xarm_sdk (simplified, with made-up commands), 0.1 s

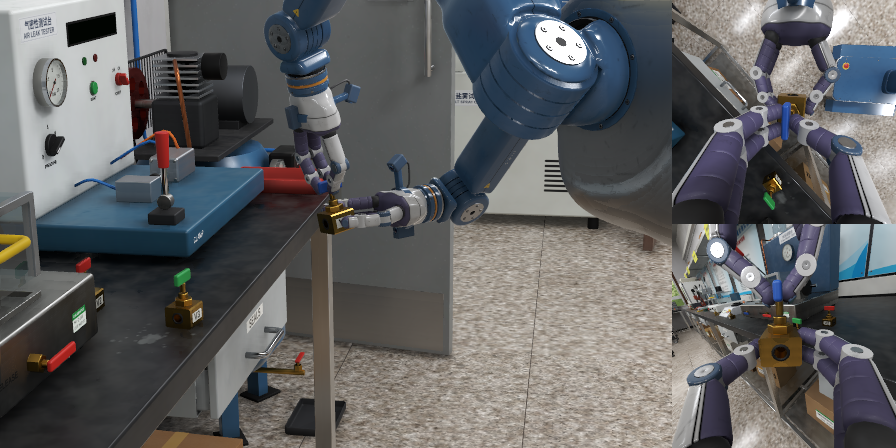R 612 124 121, 0 100 0, 99 0 -11, 33, tips 0 -29 144, 12 22 146, -12 22 146. L 618 139 179, 7 -23 -97, -100 -1 -6, 2, tips 0 12 144, 12 -7 146, -12 -6 146. Camera -739 1009 561, 81 -53 -27, -55 -84 -2
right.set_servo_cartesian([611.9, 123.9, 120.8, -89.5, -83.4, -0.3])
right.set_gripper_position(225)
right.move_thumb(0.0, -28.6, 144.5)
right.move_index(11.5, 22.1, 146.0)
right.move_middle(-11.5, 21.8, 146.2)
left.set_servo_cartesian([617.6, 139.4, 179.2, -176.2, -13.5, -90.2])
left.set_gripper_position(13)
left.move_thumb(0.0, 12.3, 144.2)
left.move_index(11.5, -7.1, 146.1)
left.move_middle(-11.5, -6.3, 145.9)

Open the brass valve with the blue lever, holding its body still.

right.set_servo_cartesian([611.4, 123.6, 121.5, -88.8, -83.4, -1.0])
right.set_gripper_position(125)
right.move_thumb(0.0, 3.3, 130.4)
right.move_index(11.5, -4.3, 135.2)
right.move_middle(-11.5, -4.6, 135.3)
left.set_servo_cartesian([617.0, 139.5, 179.5, -177.3, -13.2, -89.9])
left.set_gripper_position(22)
left.move_thumb(0.0, 14.4, 144.3)
left.move_index(11.5, -9.1, 146.1)
left.move_middle(-11.5, -8.3, 145.9)
